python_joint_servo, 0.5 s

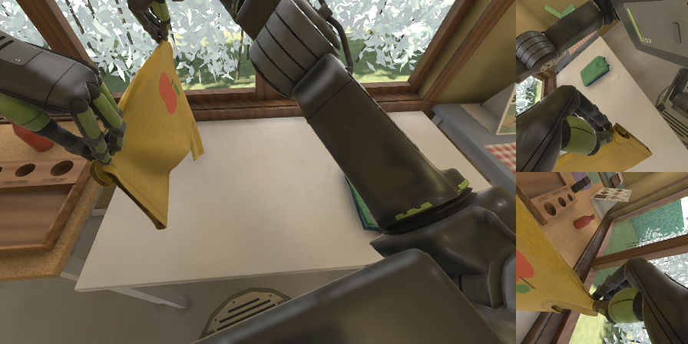R joints 105 -7 -52 12 80 -70 -65, 705 2 356, 42 -5 -91, 25 97 6, 0, tips 14 42 125, 21 55 127, 4 47 125, -12 47 122, -28 49 109. L joints 85 35 -40 108 120 -102 -20, 333 104 355, 0 0 -100, 27 96 0, 0, tips 15 -37 125, 21 -52 126, 4 -52 126, -12 -48 122, -28 -49 109. Torso joints 346. Base. Head -20 52. Camera 94 -25 548, 58 -21 -79, -34 -94 0
right.servo_j([1.830, -0.126, -0.913, 0.215, 1.400, -1.229, -1.127])
right.gripper.move(0.000)
right.move_thumb(0.014, 0.042, 0.125)
right.move_index(0.021, 0.055, 0.127)
right.move_middle(0.004, 0.047, 0.125)
right.move_ring(-0.012, 0.047, 0.122)
right.move_little(-0.028, 0.049, 0.109)
left.servo_j([1.487, 0.611, -0.693, 1.888, 2.100, -1.779, -0.346])
left.gripper.move(0.000)
left.move_thumb(0.015, -0.037, 0.125)
left.move_index(0.021, -0.052, 0.126)
left.move_middle(0.004, -0.052, 0.126)
left.move_ring(-0.012, -0.048, 0.122)
left.move_little(-0.028, -0.049, 0.109)
torso.move(0.346)
base.move(0.000, 0.000, 0.000)
head.move(-0.348, 0.909)

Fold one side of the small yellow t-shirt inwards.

right.servo_j([1.874, -0.166, -0.987, 0.106, 1.498, -1.211, -1.182])
right.move_thumb(0.017, 0.060, 0.117)
right.move_index(0.020, 0.042, 0.122)
right.move_middle(0.005, 0.043, 0.123)
right.move_ring(-0.012, 0.046, 0.122)
left.servo_j([1.509, 0.617, -0.702, 1.875, 2.116, -1.781, -0.348])
left.move_thumb(0.020, -0.074, 0.105)
left.move_index(0.019, -0.030, 0.116)
left.move_middle(0.005, -0.041, 0.120)
left.move_ring(-0.012, -0.047, 0.122)
torso.move(0.345)
